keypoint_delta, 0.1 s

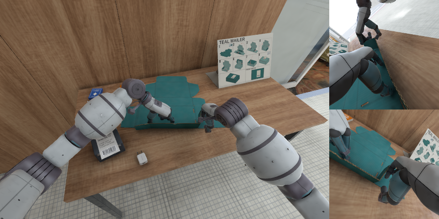R 205 608 458, 0 100 1, -2 -1 100, 17, tips 24 32 133, 25 84 135, 8 54 93. L -17 627 474, 0 100 2, -100 0 2, 60, tips 21 -4 154, 21 -114 155, 8 -55 93. Base. Head 2 48. Camera 1449, 0 74 68, 100 0 0

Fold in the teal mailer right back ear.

R517482529508501493492499511t500492501i499508500m500500500 L501491514495500500504500500t501499500i500497500m500500500 B500500500
